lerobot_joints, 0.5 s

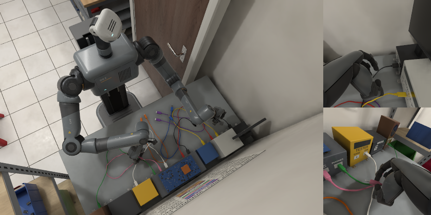R joints 51 38 -58 105 -154 113 -42, 514 -91 59, 27 9 -96, 30 -96 -1, 0, tips 17 35 108, 25 55 110, 6 45 63, -14 43 56. L joints 21 24 -4 95 -13 -110 115, 578 431 121, 38 5 -92, 33 -94 9, 13, tips 17 -26 108, 26 -67 109, 6 -44 74, -13 -40 67. Torso joints 696. Base. Camera 674 -149 1342, -26 25 -93, 53 84 7
{"right_j1.pos": 50.6, "right_j2.pos": 37.6, "right_j3.pos": -58.4, "right_j4.pos": 104.8, "right_j5.pos": -154.0, "right_j6.pos": 113.1, "right_j7.pos": -42.1, "right_grip.pos": 0, "right_thumb_x.pos": 16.7, "right_thumb_y.pos": 34.6, "right_thumb_z.pos": 107.8, "right_index_x.pos": 24.7, "right_index_y.pos": 55.5, "right_index_z.pos": 109.9, "right_middle_x.pos": 5.6, "right_middle_y.pos": 44.7, "right_middle_z.pos": 63.4, "right_ring_x.pos": -13.6, "right_ring_y.pos": 43.2, "right_ring_z.pos": 56.0, "left_j1.pos": 21.5, "left_j2.pos": 23.9, "left_j3.pos": -4.2, "left_j4.pos": 95.3, "left_j5.pos": -13.5, "left_j6.pos": -109.9, "left_j7.pos": 115.0, "left_grip.pos": 13, "left_thumb_x.pos": 16.8, "left_thumb_y.pos": -26.0, "left_thumb_z.pos": 107.8, "left_index_x.pos": 25.8, "left_index_y.pos": -66.8, "left_index_z.pos": 109.0, "left_middle_x.pos": 5.6, "left_middle_y.pos": -43.8, "left_middle_z.pos": 74.4, "left_ring_x.pos": -13.1, "left_ring_y.pos": -40.3, "left_ring_z.pos": 66.5, "t1.pos": 696.5, "forward.pos": 0.0, "left.pos": 0.0, "turn_left.pos": 0.0}

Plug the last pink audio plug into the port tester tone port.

{"right_j1.pos": 62.1, "right_j2.pos": 32.6, "right_j3.pos": -64.8, "right_j4.pos": 77.8, "right_j5.pos": -138.8, "right_j6.pos": 110.5, "right_j7.pos": -23.9, "right_grip.pos": 0, "right_thumb_x.pos": 22.7, "right_thumb_y.pos": 62.1, "right_thumb_z.pos": 89.2, "right_index_x.pos": 22.7, "right_index_y.pos": 29.3, "right_index_z.pos": 87.2, "right_middle_x.pos": 5.6, "right_middle_y.pos": 44.8, "right_middle_z.pos": 63.4, "right_ring_x.pos": -13.4, "right_ring_y.pos": 43.3, "right_ring_z.pos": 56.0, "left_j1.pos": 21.5, "left_j2.pos": 23.9, "left_j3.pos": -4.1, "left_j4.pos": 95.3, "left_j5.pos": -13.5, "left_j6.pos": -110.0, "left_j7.pos": 114.9, "left_grip.pos": 13, "left_thumb_x.pos": 16.1, "left_thumb_y.pos": -25.8, "left_thumb_z.pos": 107.5, "left_index_x.pos": 25.8, "left_index_y.pos": -66.5, "left_index_z.pos": 109.0, "left_middle_x.pos": 5.6, "left_middle_y.pos": -43.5, "left_middle_z.pos": 74.0, "left_ring_x.pos": -13.2, "left_ring_y.pos": -40.3, "left_ring_z.pos": 66.6, "t1.pos": 695.5, "forward.pos": -0.1, "left.pos": 0.0, "turn_left.pos": 0.0}
